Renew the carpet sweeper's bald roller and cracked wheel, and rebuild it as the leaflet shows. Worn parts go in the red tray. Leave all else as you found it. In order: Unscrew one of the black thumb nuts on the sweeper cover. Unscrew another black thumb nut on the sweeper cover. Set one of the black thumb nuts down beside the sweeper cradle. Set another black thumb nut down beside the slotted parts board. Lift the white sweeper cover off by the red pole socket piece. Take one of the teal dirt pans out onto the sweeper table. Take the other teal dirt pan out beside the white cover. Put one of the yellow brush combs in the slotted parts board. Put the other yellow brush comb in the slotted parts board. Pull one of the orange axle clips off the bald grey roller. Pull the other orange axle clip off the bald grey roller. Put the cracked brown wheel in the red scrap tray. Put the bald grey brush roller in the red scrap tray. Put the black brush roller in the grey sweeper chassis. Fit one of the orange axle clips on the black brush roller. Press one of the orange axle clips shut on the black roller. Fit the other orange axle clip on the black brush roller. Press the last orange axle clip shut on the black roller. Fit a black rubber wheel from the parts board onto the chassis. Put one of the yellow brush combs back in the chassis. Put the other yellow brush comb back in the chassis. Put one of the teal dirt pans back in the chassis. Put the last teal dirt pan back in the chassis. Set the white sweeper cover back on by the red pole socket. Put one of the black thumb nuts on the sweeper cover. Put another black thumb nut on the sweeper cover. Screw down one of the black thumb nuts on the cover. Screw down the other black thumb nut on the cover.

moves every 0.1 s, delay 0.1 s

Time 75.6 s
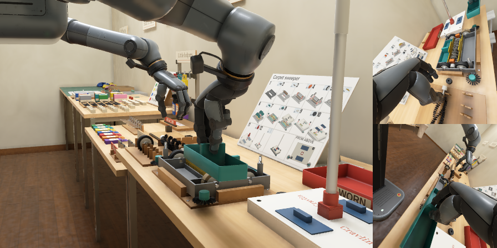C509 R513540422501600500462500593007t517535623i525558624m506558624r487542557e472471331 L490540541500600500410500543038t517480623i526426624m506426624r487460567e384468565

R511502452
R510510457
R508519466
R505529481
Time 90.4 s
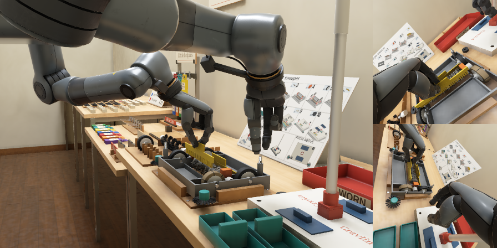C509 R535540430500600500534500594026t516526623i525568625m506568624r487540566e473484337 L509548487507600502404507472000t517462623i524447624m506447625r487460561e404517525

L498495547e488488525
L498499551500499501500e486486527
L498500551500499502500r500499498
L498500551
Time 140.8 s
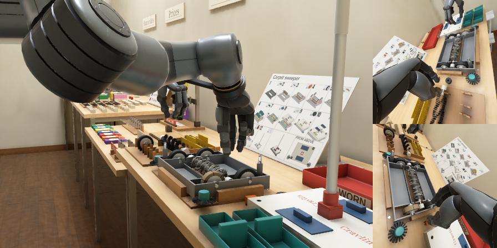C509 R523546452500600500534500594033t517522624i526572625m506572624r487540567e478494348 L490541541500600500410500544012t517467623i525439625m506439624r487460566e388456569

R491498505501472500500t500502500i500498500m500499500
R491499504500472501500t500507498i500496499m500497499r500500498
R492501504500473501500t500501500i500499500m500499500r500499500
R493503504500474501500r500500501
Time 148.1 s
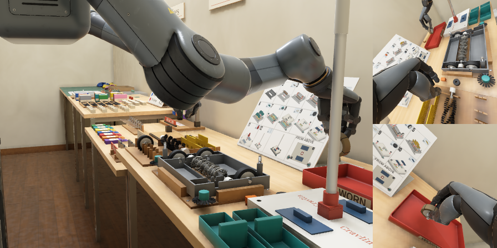C509 R586541466513599506591486538011t517533623i525561625m506560624r486543556e500504386 L498540544500600500410500544012t517467623i525439625m506439624r487460566e398456572

hold
hold
hold
hold
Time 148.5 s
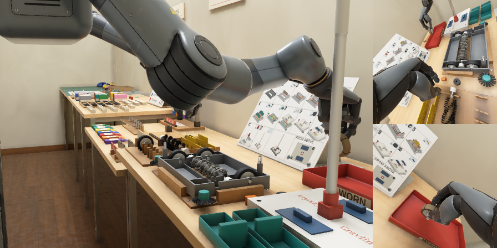C509 R588543468513599505591486538011t517533623i525561625m506560624r486543556e501504387 L499541545499600500410499544012t517467623i525439625m506439624r487460566e398456572

hold
hold
hold
hold
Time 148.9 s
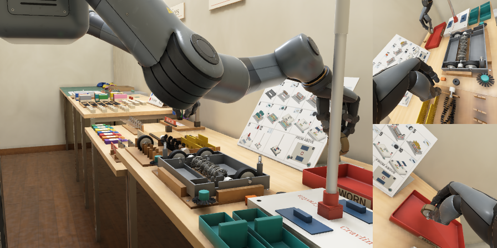C509 R588543468513599506591486538011t517533623i525561625m506560624r486543556e501504387 L499541545500600500410500544012t517467623i525439625m506439624r487460566e397456572

hold
R499501499
R501509500499503502500
R502519500499506504500
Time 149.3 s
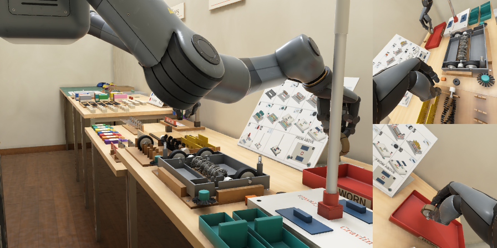C509 R587543467513599505592486538011t517533623i525561625m506560624r486543556e501504388 L499540545500600500410500544012t517467623i525439625m506439624r487460566e398456572

R503524500499507505500
R503526499498508505500
R503527499498509505500
R502526499499508505500
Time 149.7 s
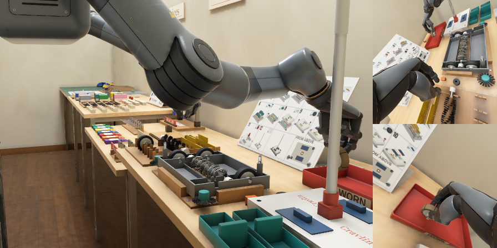C509 R589554467505600502596494527011t517533623i525561625m506560624r486543556e501505394 L499541545500600500410500544012t517467623i525439625m506439624r487460566e398456572

R502521499499506504500
R502515500499504502500
R500511500
R499509500500500500500t502513496i499492497m500494497
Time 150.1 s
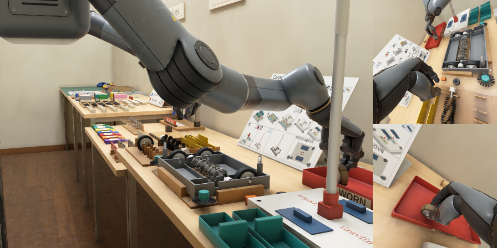C509 R589563467500600500598500519011t517533623i525561625m506560624r486543556e501505399 L499541545500600500410500544012t517467623i525439625m506439624r487460566e397456572

R500505499t501504499i500497499m500498499
Rt500499500i500501500m500501500
Rt500499500i500501500m500501500
Rt500499500i500502500m500502500
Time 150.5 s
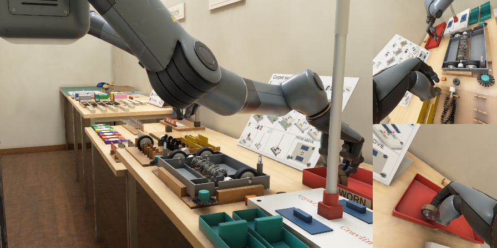C509 R589564467500600500598500520014t517532624i525562625m506562624r486543556e501505399 L499541545500600500410500544012t517467623i525439625m506439624r487460566e397456572

Rt500498500i500502500m500502500
Rt500494500i501506500m500506500r500499502
Rm500505500r500499505
Rr500499505
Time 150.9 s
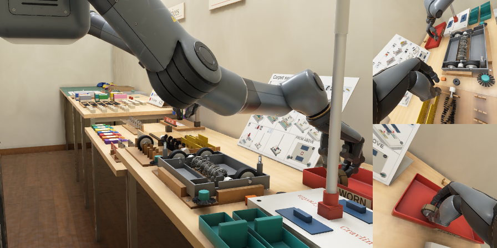C509 R589564467500600500598500520023t517527624i525567625m506567624r487542558e500506399 L499541545500600500410500544012t517467623i525439625m506439624r487460566e398456572

Ri500501500r500499505
Rr500499505
Rr500499504
Rr500499503
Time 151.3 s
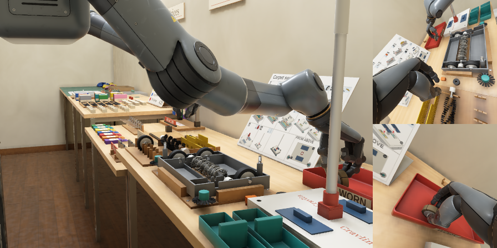C509 R589564467500600500598500520026t517525624i525568625m506568624r487541565e500506399 L499541545500600500410500544012t517467623i525439625m506439624r487460566e398456572

R500497500
R500484500
R498471500t500497500i500503500m500504500
R492461502500499500500t500491500i501509500m500509500e503497488
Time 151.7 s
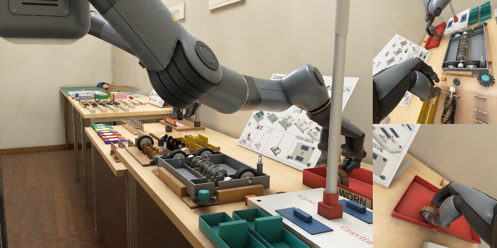C509 R589558467501600500598499520027t517525624i525569625m506569624r487540566e501505398 L499541545500600500410500544012t517467623i525439625m506439624r487460566e398456572

R483461505500498500500t500486500i501514500m500514500
R468474509500497500500
R455490512500497501500
R449498514500496501500
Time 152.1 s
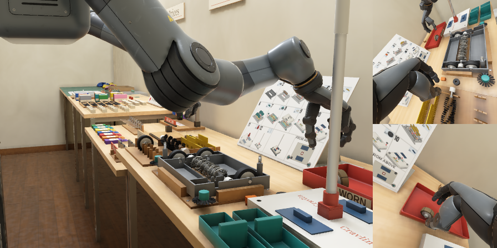C509 R576547470501600500597499523054t517512624i527582625m506582624r487540566e497508392 L499541545500600500410500544012t517467623i525439625m506439624r487460566e398456572

R448500515499496500500
R449501515499496500500
R449501515500496501500e481510495
R449501514500496501500e482508495
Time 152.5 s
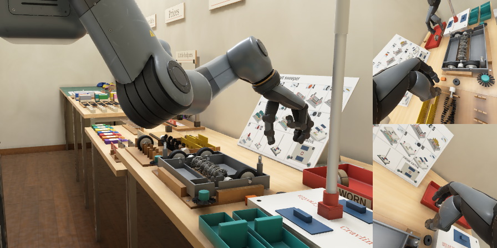C509 R554546476501600500596499529055t517511624i527582625m506582624r487540566e488513390 L499541545500600500410500544012t517467623i525439625m506439624r487460566e398456572

R450501514500496500500e482508497
R450501514500496500500
R449501514500496501500
R449501514500496501500
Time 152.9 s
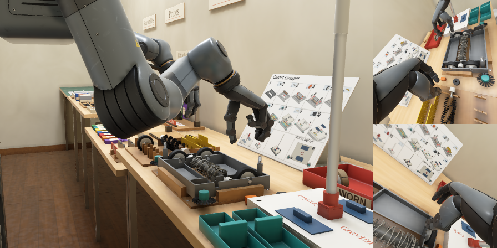C509 R532547482501600500594499535055t517511624i527582625m506582624r487540566e479517389 L499541545500600500410500544012t517467623i525439625m506439624r487460566e398456572

R452504513500496501500
R461513511500497500500
R472522508500498500500e491503499
R485526504
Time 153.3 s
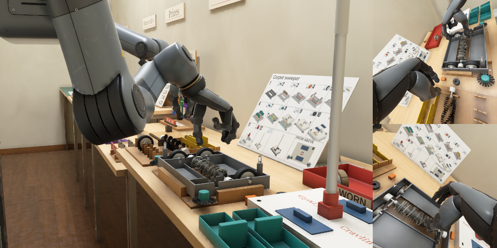C509 R515550486501600500592499539055t517511624i527582625m506582624r487540566e473519389 L499541545500600500410500544012t517467623i525439625m506439624r487460566e398456572

R496523501
R499514500
R500505500
hold
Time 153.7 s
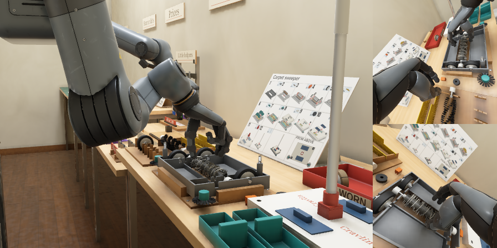C509 R513558487501600500592499539055t517511624i527582625m506582624r487540566e471519388 L499541545500600500410500544012t517467623i525439625m506439624r487460566e398456572

hold
R500500499
hold
hold
R501501500
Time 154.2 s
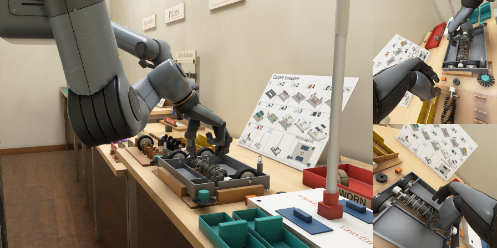C509 R513558486500600500592499539055t517511624i527582625m506582624r487540566e471519388 L499541545500600500410500544012t517467623i525439625m506439624r487460566e397456572

R502507501
R502513501
R501515501500499500500
R501514500t500504500i500497500m500497500
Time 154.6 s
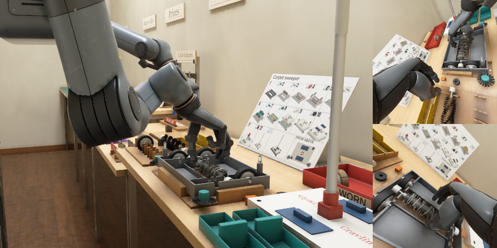C509 R513562487500600500592499539055t517511624i527582625m506582624r487540566e471519388 L499541545500600500410500544012t517467623i525439625m506439624r487460566e397456572

R500510500t500506500i500495500m500495500
R500507499
R500504500t500504500i500495500m500495500
Rt500504500i500495500m500495500
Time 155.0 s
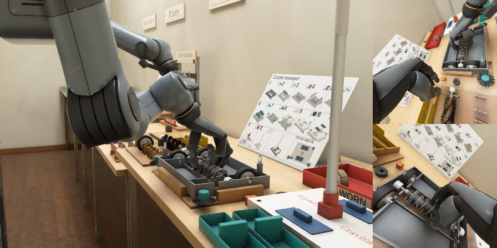C509 R514566487500600500592499540045t517516624i526578625m506578624r487540566e471519388 L499541545500600500410500544012t517467623i525439625m506439624r487460566e397456572

Ri500495500m500495500
Rt500504500i500499500m500501500
Rt500500499i500499500m500499500
Rt500506499i500496499m500497499r500500499
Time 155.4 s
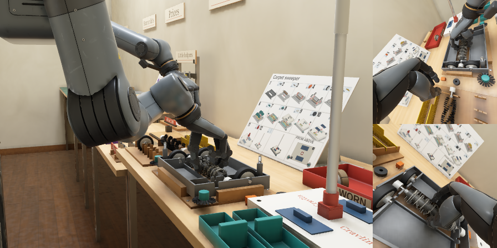C509 R514566487500600500592499540041t517519624i526576625m506576625r487540566e471519388 L499541545500600500410500544012t517467623i525439625m506439624r487460566e397456572

Rt501512498i499492498m500493498r500500497
Rt501515498i499491499m500492498
Rr500500497
Ri499491499m500492499r500500497
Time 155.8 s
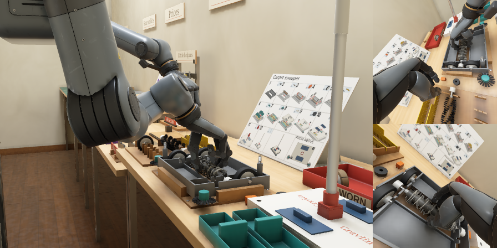C509 R514566487500600500592499540038t517520623i526574625m506574624r487540564e471519388 L499541545500600500410500544012t517467623i525439625m506439624r487460566e398456572

R499499500t501514497
R499492500m500492498r500500497
R499483500r500500497
R499474499t501514497i499490498m500491497
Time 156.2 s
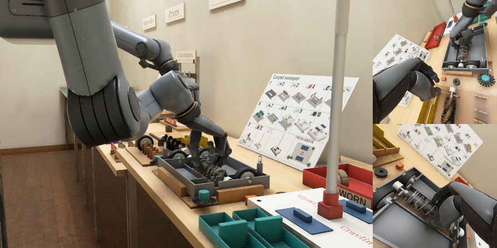C509 R514563487500600500592499540034t517523623i526573625m506573624r487540560e471519388 L499541545500600500410500544012t517467623i525439625m506439624r487460566e398456572

R501466499e506498502
R507459497m500492498r500501498e510497503
R515458493e512496502
R529473485e514495495
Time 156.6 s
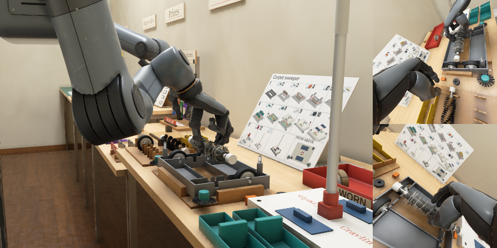C509 R517547485501600501592499540033t516522623i526572625m506572624r487541557e474518389 L499540545500600500410500544012t517467623i525439625m506439624r487460566e397456572

R542489479t502514497r500502499e516493489
R548498476e516492486
R549499475
R549499475
